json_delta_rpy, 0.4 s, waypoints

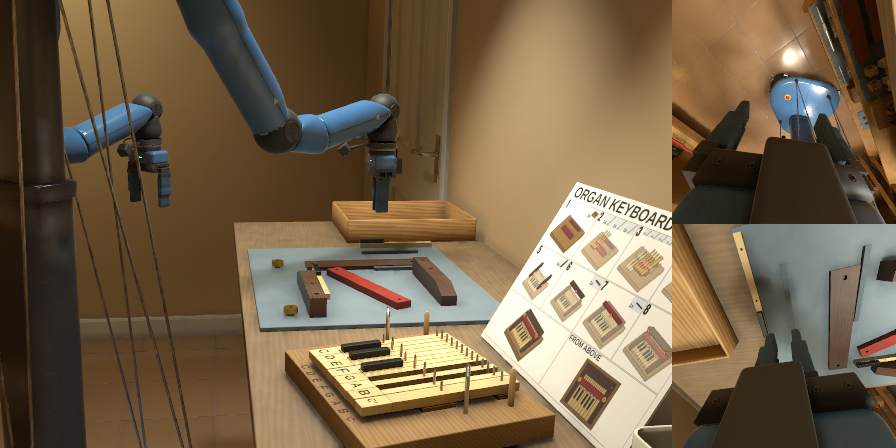R 588 -307 971, -1 -1 -100, -72 -70 1, 23. L 345 216 956, 0 0 -100, 0 -100 0, 94. Base. Camera -878 -1205 1300, 80 56 -21, 58 -82 2

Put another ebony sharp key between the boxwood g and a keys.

{"right": {"position": {"x": 36.6, "y": 26.8, "z": -39.2}, "rotation": {"roll": 0.4, "pitch": -0.7, "yaw": -0.8}}, "left": {"position": {"x": -0.2, "y": -0.2, "z": 0.1}}, "base": {"forward": -0.1, "left": 0.0, "turn_left": 0.0}}
